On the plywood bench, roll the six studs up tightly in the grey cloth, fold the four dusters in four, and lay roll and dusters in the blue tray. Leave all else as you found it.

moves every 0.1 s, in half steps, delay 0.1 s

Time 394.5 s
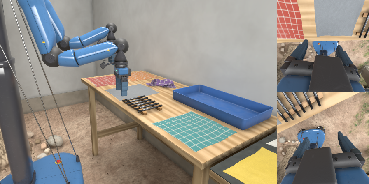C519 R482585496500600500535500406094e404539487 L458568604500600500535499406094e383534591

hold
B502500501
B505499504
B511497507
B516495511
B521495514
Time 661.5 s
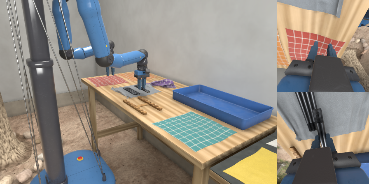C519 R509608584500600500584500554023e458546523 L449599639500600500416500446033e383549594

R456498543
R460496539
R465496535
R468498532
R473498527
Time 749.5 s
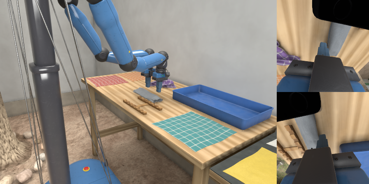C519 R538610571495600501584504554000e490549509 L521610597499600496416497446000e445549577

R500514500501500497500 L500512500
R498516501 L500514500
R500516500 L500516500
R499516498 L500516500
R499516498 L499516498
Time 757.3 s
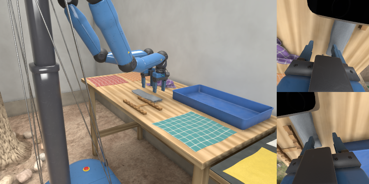C519 R538609571497600503584501555067e488550508 L521609597502600497416500446067e443550576

R482500488 L482500488
R482500488500500500506 L482500488500500500507
R485498491 L484500489
R488500492 L490500491
L494500496
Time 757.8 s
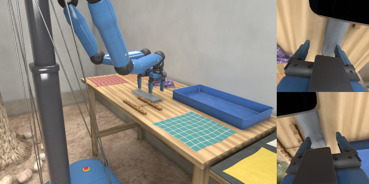C519 R533609568498600503584500554084e485552504 L516609594502600497416500446084e438553575

R497500499 L497500499
hold
hold
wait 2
R493502494500500500497 L491502495500500500497
R484504489500500500494 L482504488500500500495
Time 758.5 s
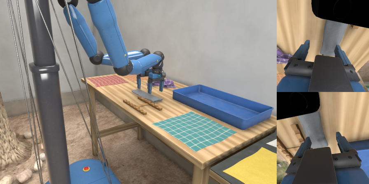C519 R532609568497600503584500555084e484553503 L516609593502600497416500446084e437553574

R478508485 L475508483
R478508485500500500492 L472510482
R481510486 L477510486
R485512491 L484512489
R492514497 L493514494
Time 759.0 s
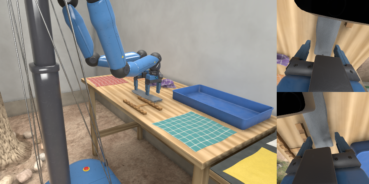C519 R527611564497600503584500555076e480555499 L509611589502600497416500446079e431556572

R497514499 L497516499
R500516500 L500516500
R500516500 L500516500
R500516500 L499514498
R500516500 L499514498
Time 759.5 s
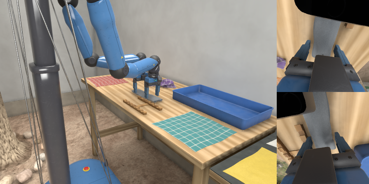C519 R526615564497600503584501555076e479556499 L509615589502600497416500446079e430556572

R500512500 L500514500
R500508500 L500510500
R500506500
hold
L500500500
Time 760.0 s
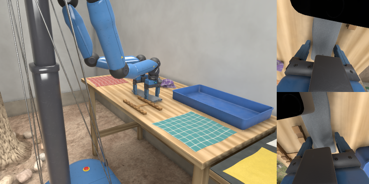C519 R526618564497600503584501555076e479555499 L508618588502600497416500446079e430556572

hold
hold
hold
L501500502
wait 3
R500500500500500500497 L500498500500500500497
hold
L503500501
